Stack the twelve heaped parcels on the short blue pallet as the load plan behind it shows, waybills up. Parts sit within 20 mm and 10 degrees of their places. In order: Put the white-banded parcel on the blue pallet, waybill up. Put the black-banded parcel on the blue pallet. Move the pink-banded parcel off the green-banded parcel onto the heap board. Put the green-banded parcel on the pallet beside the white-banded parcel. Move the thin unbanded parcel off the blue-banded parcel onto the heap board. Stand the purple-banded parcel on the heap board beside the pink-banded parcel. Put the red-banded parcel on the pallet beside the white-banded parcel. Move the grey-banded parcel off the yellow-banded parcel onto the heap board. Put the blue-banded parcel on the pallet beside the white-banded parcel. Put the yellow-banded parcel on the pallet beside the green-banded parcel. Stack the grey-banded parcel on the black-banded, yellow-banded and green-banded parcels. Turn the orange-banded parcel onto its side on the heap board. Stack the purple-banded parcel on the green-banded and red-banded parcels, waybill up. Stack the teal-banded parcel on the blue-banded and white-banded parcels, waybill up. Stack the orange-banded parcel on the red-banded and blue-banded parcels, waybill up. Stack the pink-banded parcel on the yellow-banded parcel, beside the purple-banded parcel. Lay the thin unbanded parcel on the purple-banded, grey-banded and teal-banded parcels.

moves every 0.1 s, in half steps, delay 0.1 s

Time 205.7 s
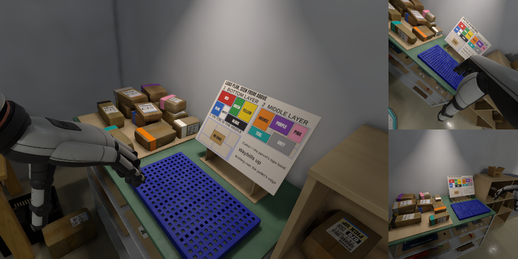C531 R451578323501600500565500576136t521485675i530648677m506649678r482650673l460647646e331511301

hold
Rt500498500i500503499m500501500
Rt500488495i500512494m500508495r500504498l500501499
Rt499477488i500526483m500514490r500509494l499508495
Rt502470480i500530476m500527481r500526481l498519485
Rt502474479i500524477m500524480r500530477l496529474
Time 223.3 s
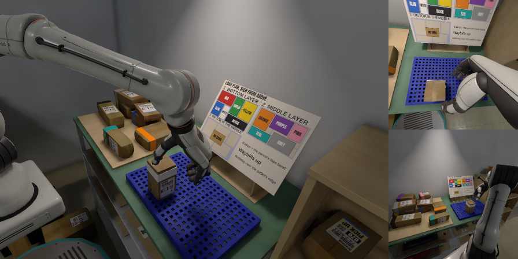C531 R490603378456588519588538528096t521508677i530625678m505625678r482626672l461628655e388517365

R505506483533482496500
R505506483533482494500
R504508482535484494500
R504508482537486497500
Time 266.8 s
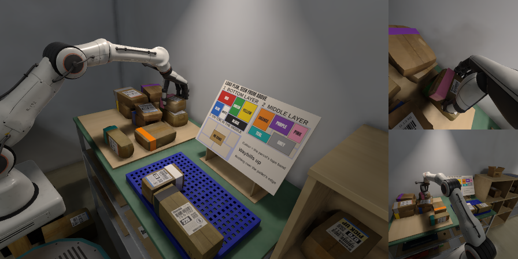C531 R473616536500600499559501580095t522508677i530624678m505625678r482624673l461624655e396543423

R501474498
hold
R499498497
hold
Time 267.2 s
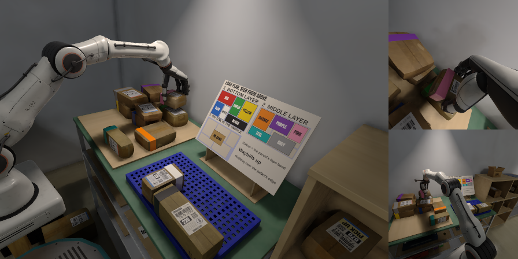C531 R473610536500600499559501580095t522508677i530624678m505625677r482624673l461624655e396543423

R499496497
hold
R492486493
R475464486500502500500
R449448476500504500500
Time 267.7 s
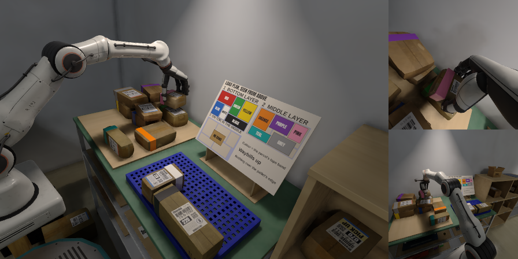C531 R472610536500600499559501580095t522508677i530624678m505625677r482624673l461624655e395542423

R425450466500506500500
R408460458500508500500
R401468456498508499500
R397476453498508499500
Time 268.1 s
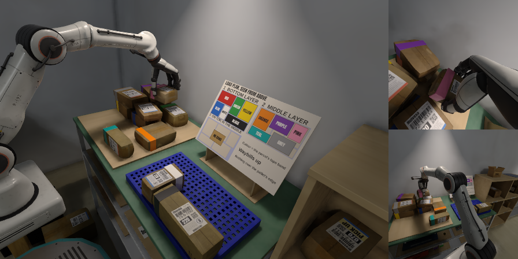C531 R458600530500600500563500578095t522508677i530624678m505625677r482624673l461624655e384529413

R399484454497508501500
R399492454497508501500
R399496454497508501500
R397498453497508501500
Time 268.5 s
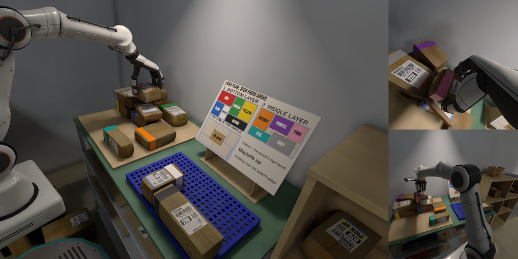C531 R436597520501600501568499573095t522508677i530624678m505625677r482624673l461624655e371518400

R397498453497508501500
R399506454497508501500
R403522455497508501500
R416546461497506503500
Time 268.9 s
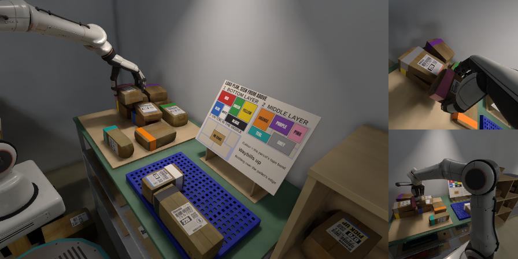C531 R414598510501600501573498569095t522508677i530624678m505625677r482624673l461624655e361513387

R432572468497504503500
R452592474497504501500
R466602481497504501500
R479604487
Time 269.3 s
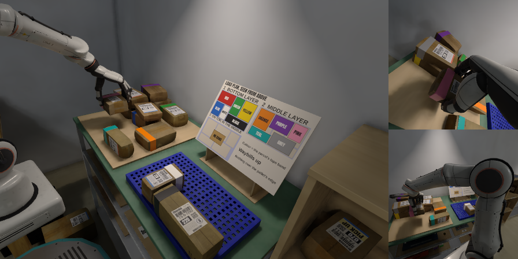C531 R399612504501600500575499566095t522508677i530624678m505625677r482624673l461624655e358512382

R488600492
R494582494t498519499m501496500r501496500
R497554497
R499528497t499509500i500495500m500498500r500498500
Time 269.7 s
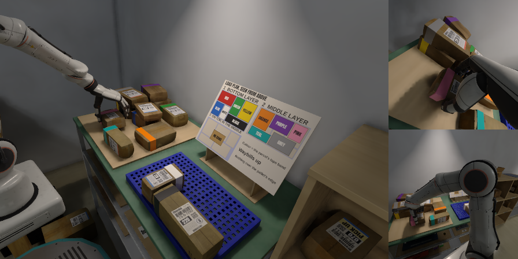C531 R395633502500600499576500565095t521508677i530624678m506625678r482624673l461624655e359514391

R501508498t501500500i500501500m499500500r499500500
R501500496t501499500m499501500r500501500l500501500
Rt501499500i500502500m500502500r500502500l501500501
Rt500499500i500502500m500502500r500502500
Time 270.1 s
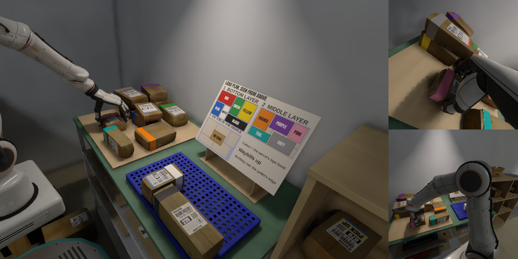C531 R395637502500600499576500565099t522506677i530626678m505626678r482625673l461625655e359514393

Rt500498500i500502500m500503500r500503500l500502500
Rt499493500i500507500m500507500r500508500l500507498
Rr500508500l499511496
Rt500497500
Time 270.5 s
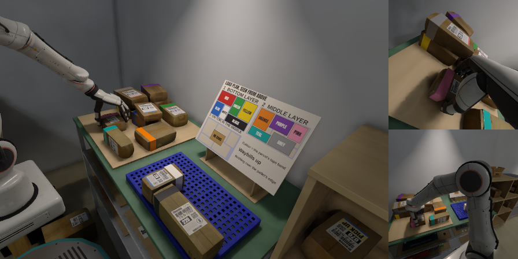C531 R395637502500600499576500565106t522502677i530629678m505630678r482630673l461628655e359514393

hold
Rl500501500
hold
hold
R501472498
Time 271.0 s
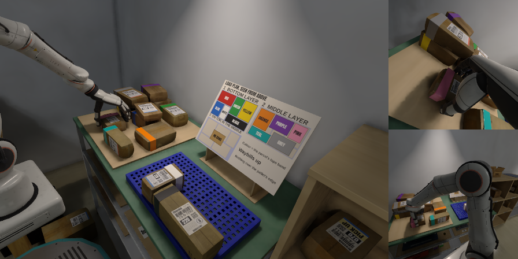C531 R395637502500600499576500565113t522499677i530634678m505634678r482635673l461636651e359514393

R501442498
R504416499t500499500
R508402502
R520398509
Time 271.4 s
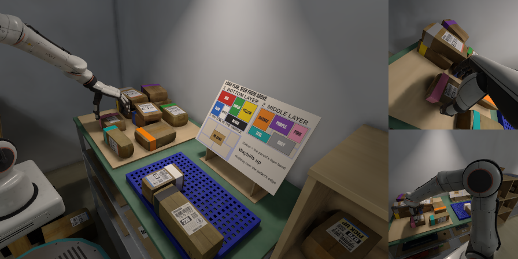C531 R396624502500600500576500565114t521499677i530634678m505634678r482635673l461636651e358513387

R536406513t500501500i500499500m500499500r500499500l500501500
R560428523499502502500t500503500i500498500l500499500
R578452531500504500500t500501500i500499500l500501500
R592482535l499500500
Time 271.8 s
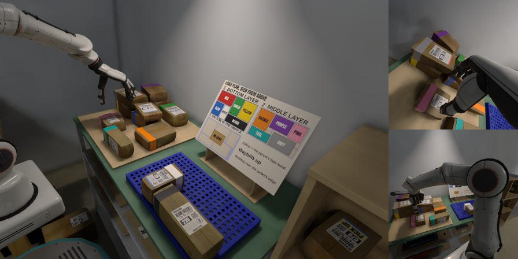C531 R405606506500600500577500564111t522500677i530632678m505633678r482634673l461634652e359512384

R597500537500502500500i500501500l499502499
R601508538502504501500
R599508538503504499500
R596508535
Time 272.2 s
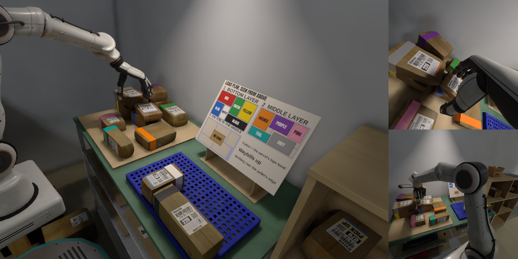C531 R426606515499600499578502563112t522500677i530633678m505633678r482634673l461631653e366516396

R596508535503504497500l499505498
R599510538
R595510536503504499500
R597508537
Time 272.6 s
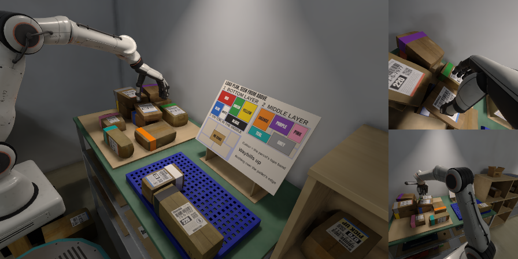C531 R447608523499600499579502561112t522500677i530633678m505633678r482634673l461633653e376523408

R597510537503504497500
R592524535
R579538529501504496500
R557550520
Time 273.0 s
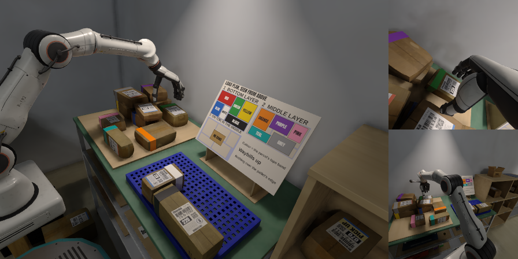C531 R467612531499600499580502560112t522500677i530633678m505633678r482634673l461633653e387534420

R532552512
R513532504
R504510501
hold
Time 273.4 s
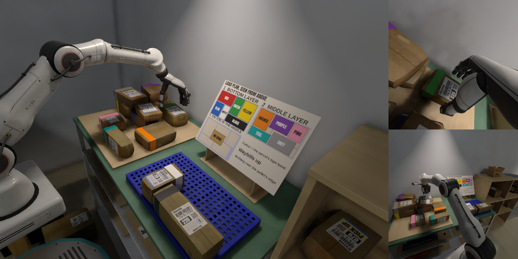C531 R473621534500600499581501559112t522500677i530633678m505633678r482634673l461633653e393542425

R499500497
hold
hold
R504512501502502501500
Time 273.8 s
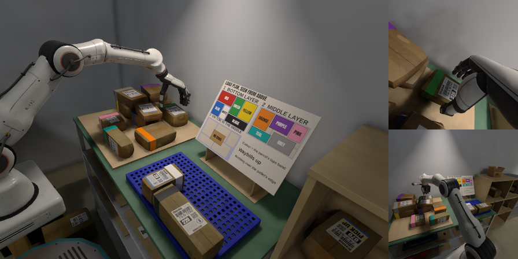C531 R473621534500600499581500559112t522500677i530633678m505633678r482634673l461633653e393542425

R509530505
R508546502500502500500
R503550499
R499540496
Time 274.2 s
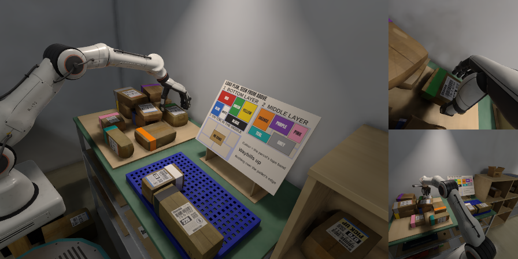C531 R475629535500600499582500558112t522500677i530633678m505633678r482634673l461633653e394545427

R499526497
R499510497
hold
hold
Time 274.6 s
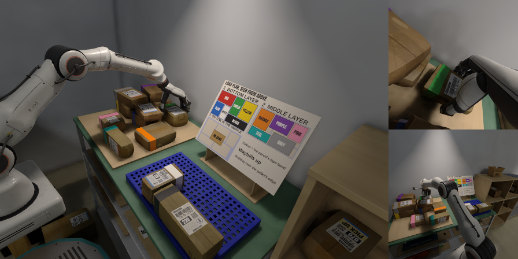C531 R474634535500600500582500558112t522500677i530633678m505633678r482634673l461633653e394546427

Rt500502500i500497500m500497500r500497500l500496501
Rt500507500i500492500m500491500r500492500l500491502
Rt500511500i500488500m500488500r500488500l500494502
Rt500511500i500488500m500489500r500488500l499503499
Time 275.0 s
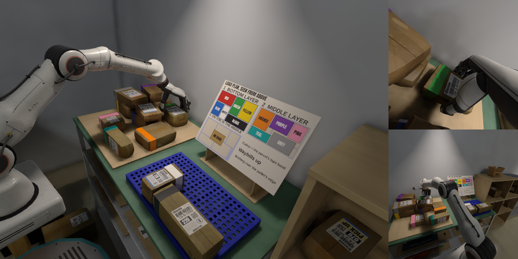C531 R474634535500600500582500558102t522504677i530628678m505627678r482629673l462623656e394546427

Rt499498500i500495500m500495500r500495500
Rt499504500i500499500m501500500r501500500
Rt500513500i500496500m501499500r500499500
Rt501522500i500493500m500497500l499503499
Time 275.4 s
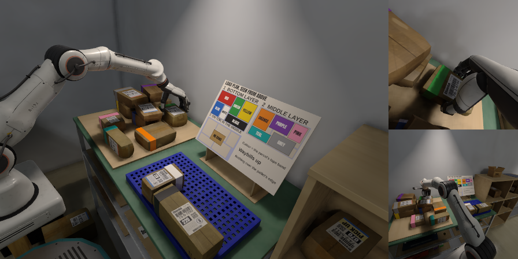C531 R474634535500600500582500558096t521505677i530622678m506623678r482622673l462625656e394546427

R501496498t501522500i500491500m500495500r500498500
R501482498t500522499i500489500m500493499
R501468498i500488500m500492499r500497500
R501456498
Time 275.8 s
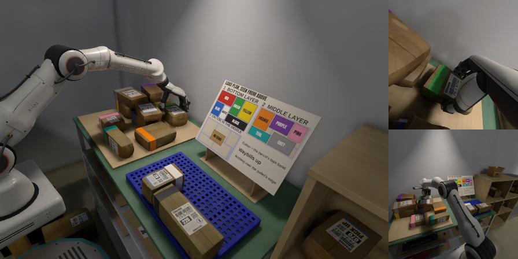C531 R474632535500600500582500558093t522508677i530623678m506623678r482623673l462625656e394546427

R499460497
R499474497
hold
hold
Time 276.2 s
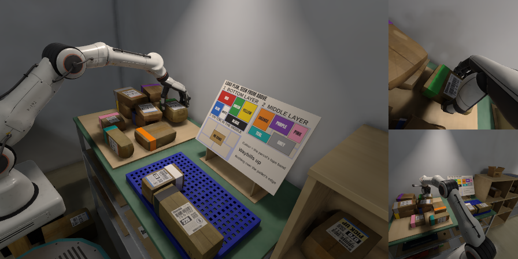C531 R474626535500600500582500558093t522508677i530622678m505622678r482622673l462625656e394544426

hold
R507476477499506504500
R514456456496512505500
R522432436496518507500
R522426423493522508500
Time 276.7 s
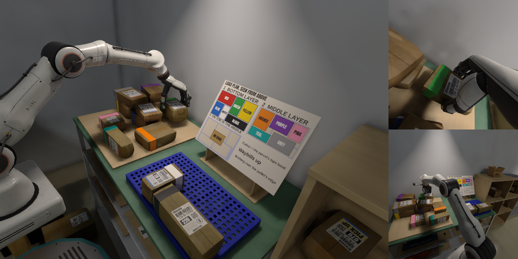C531 R476622531498600499584502554092t522508677i530622678m505622678r482622673l462625656e394542424

R526420418493522508500
R526424418493522510500
R528430410494526511500
R528440406495526509500
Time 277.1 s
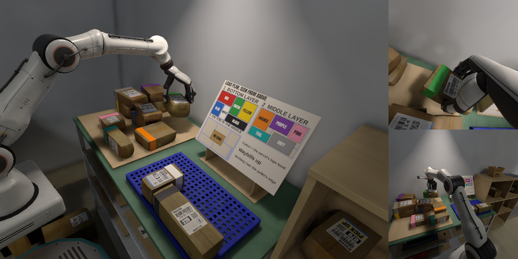C531 R481606514491600496592510539092t522508677i530622678m505622678r482622673l462625656e394536417

R529442400495528509500
R529446402495528509500
R529450400496526507500
R530448398496528505500
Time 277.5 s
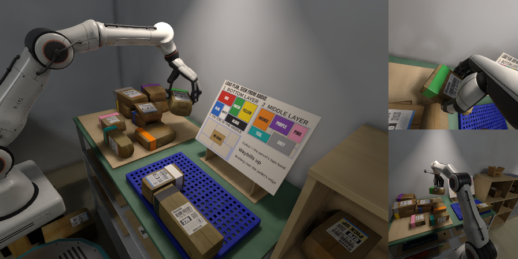C531 R486594494484599497597517519092t522508677i530622678m505622678r482622673l462625656e394531410

R528448398496528505500
R528450398496528505500
R529460396497528503500
R529470394497530501500
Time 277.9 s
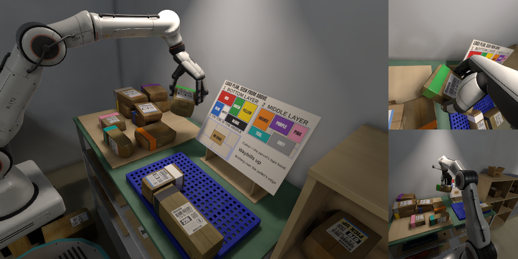C531 R493584473480598500598520499092t522508677i530622678m505622678r482622673l462625656e395527402

R529476389496530499500
R529484389496530499500
R527502393496530499500
R527520393495530496500
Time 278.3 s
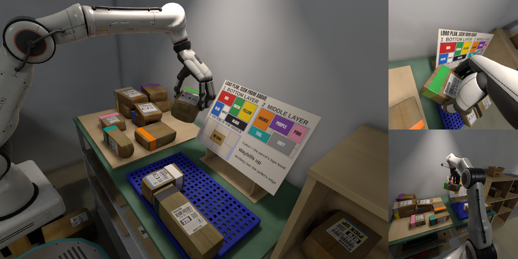C531 R499579450480598504595520476092t522508677i530622678m505622678r482622673l462625656e394523394

R527534395495528494500
R526540397495528494500
R525542401494528494500
R525542401492528491500
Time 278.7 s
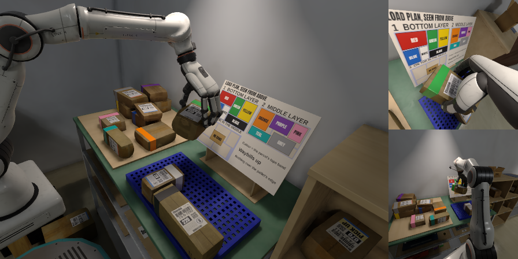C531 R506586428484599507588517456092t522508677i530622678m505622678r482622673l462625655e392521387

R524542398490528491500
R523542400490528491500
R524544398490530491500
R522542404488528490500
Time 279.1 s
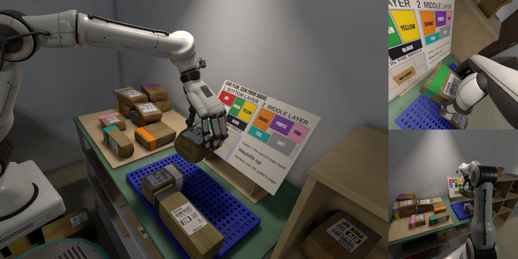C531 R512595407491600504578510438092t522508677i530622678m505622678r482622673l462625655e392520383

R518540422488522492500
R514536442490516493500
R506520466495510496500
hold
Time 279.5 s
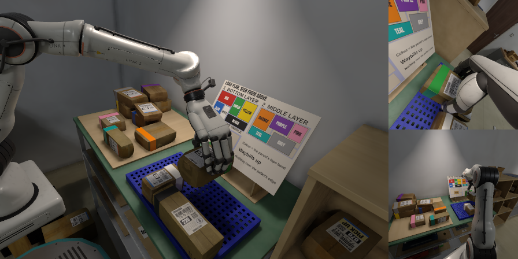C531 R517604389497600499566501425092t522508677i530622678m505622678r482622673l462625655e395521381

R498496499498500499500
R497498501
hold
hold
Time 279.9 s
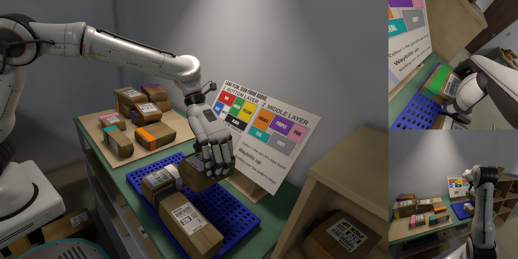C531 R517605388498600498565500424092t522508677i530622678m505622678r482622673l462625655e396522381

hold
hold
hold
R496496501
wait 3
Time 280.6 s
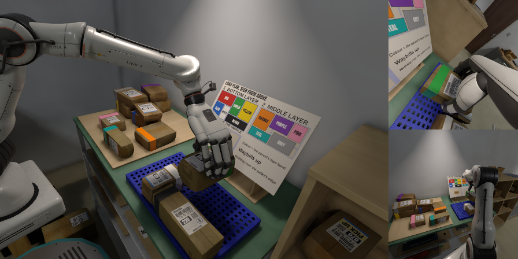C531 R517605388498600498565500424092t522508677i530622678m505622678r482622673l462626655e396521381

R498514499504498495500
R497534497507498492500
R495560496506498494500
R494574498
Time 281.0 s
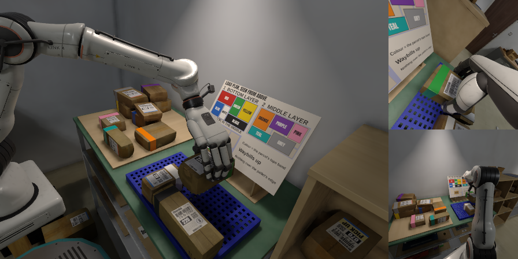C531 R517609388501600500566500425092t522508677i530622678m505622678r482622673l461626655e395521380

R490578499
R487568500
R490550499
R494532500t499515500i500491500m500495499l500501500
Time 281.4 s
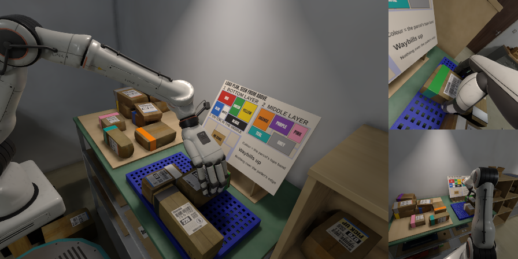C531 R516625388502600502566500425092t522508677i530622678m505622678r482622673l461626655e397522381

R496512499t500505500i500497500m500498500r500499500
Rt500499500i500501500m500501500r500501500
Rt500499500i500501500m500501500r500502500l500501500
Rt500499500i500502500m500502500r500502500l500502499
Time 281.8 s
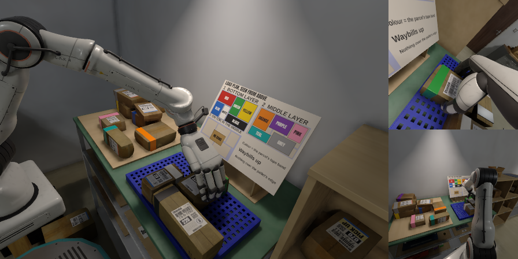C531 R516629388502600502566500425096t522506677i530624678m505623678r482623673l461627655e398523381

Rt500499500i500502500m500502500r500503500l500502499
Rt500496500i500506500m500507500r500507500l499506498
Rt499492500i500508500m500509500r500509500l500506498
Rt499494500m500507500l499510496
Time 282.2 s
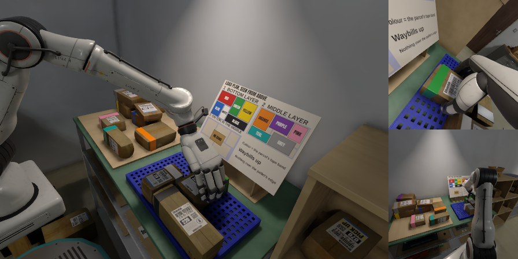C531 R515630388502600502566500425104t522503677i530628678m505629678r482629673l462628655e398523381

Rt499498500
Rl499504499
hold
Rt500501500
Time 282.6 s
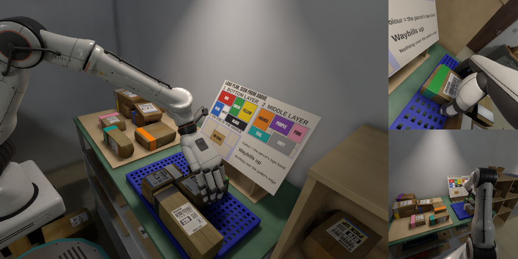C531 R516630388502600502566500425113t521499677i530633678m505633678r482633673l461636651e398523381

hold
hold
R498470499
R497442503
R489428515500494500500
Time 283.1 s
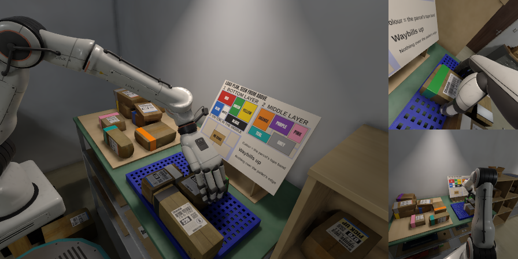C531 R516628388502600501566500425112t521500677i530633678m505633678r482633673l461634652e398522381

R477436535500488500500
R462456559500482500500
R449480581499474502500t500498500i500503500m500502500r500503500l499504498
R444494591499470502500
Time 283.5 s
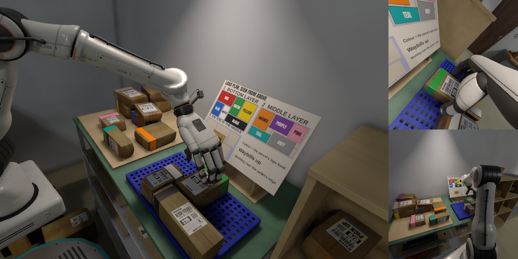C531 R511615395502600502572500431112t521500677i530633678m505634678r482634673l461634652e390518381

R441494595500470500500t500498500
R441494593502470501500
R441494593501470503500
R444494591501470503500
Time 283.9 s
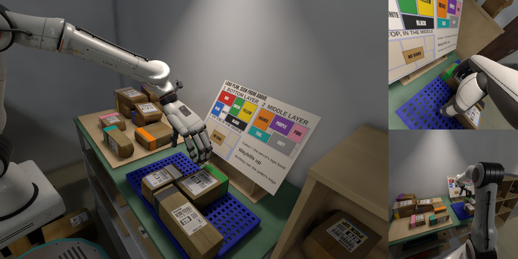C531 R499614416502600501586499449117t521497676i530636678m505635678r482636673l461633653e380515382

R443496593501470503500
R443496595501468503500
R444494591502470501500
R443494593502470501500
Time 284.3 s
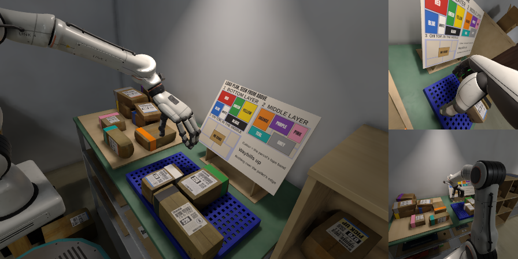C531 R487613436501600500595499470117t521497677i530636678m505635678r482636673l461633653e375514383

R443496593501470503500
R443496595501468503500
R443494593501468503500
R443494593503468503500
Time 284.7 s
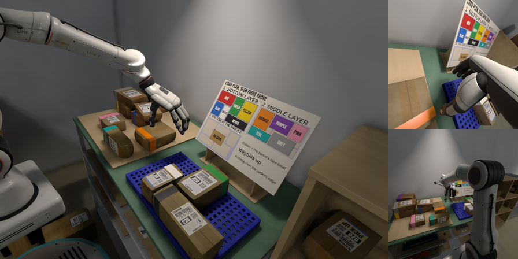C531 R474612457501600499600499492117t521497677i530636678m505635678r482636673l461633653e372514385

R443494593504470501500
R443494593502470501500
R443496593501470503500
R446496592501470503500
